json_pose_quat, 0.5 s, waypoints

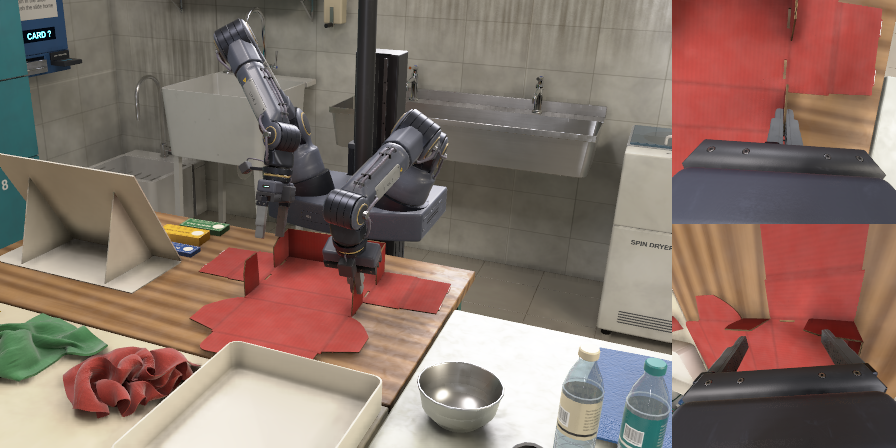R 488 -33 104, 33 2 -94, -94 -6 -33, 107. L 586 226 60, -39 -2 -92, -6 100 0, 2. Base. Camera 1903 727 751, -86 -36 -36, -39 92 2
{"right": {"position": [0.488, -0.033, 0.104], "rotation": [0.122, -0.718, 0.676, -0.114], "gripper": 0.107}, "left": {"position": [0.586, 0.226, 0.060], "rotation": [0.199, 0.028, -0.980, 0.006], "gripper": 0.002}, "base": [0.000, 0.000, 0.000]}

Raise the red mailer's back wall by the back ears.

{"right": {"position": [0.486, -0.034, 0.100], "rotation": [0.124, -0.716, 0.676, -0.118], "gripper": 0.108}, "left": {"position": [0.553, 0.224, 0.073], "rotation": [-0.045, 0.031, -0.999, -0.004], "gripper": 0.000}}
